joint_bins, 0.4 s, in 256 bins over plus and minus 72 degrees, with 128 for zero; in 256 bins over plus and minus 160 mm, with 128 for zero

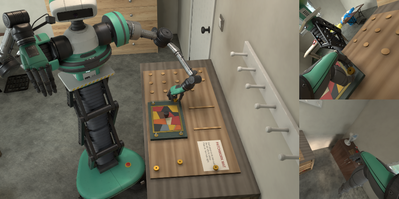R joints 120 43 -66 65 -103 106 -160, 508 -305 691, 0 0 -100, 100 0 0, 96, tips 15 -12 123, 21 106 124, 4 106 125, -13 107 122, -28 104 102. L joints 14 67 -35 79 96 -98 -141, 268 435 60, -4 -3 -100, 77 64 -5, 25, tips 15 -26 125, 24 -66 126, 7 -67 125, -10 -41 59, -22 -39 53. Torso joints 441. Base. Camera 1401 -437 1319, -64 39 -66, 54 84 -4

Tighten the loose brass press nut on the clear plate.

128 128 128 127 128 128 128 255 128 128 128 128 128 128 128 128 128 128 128 128 128 128 128 100 142 142 133 161 163 159 74 128 128 128 128 127 128 128 127 128 128 129 131 128 129 130 128 128 128 128
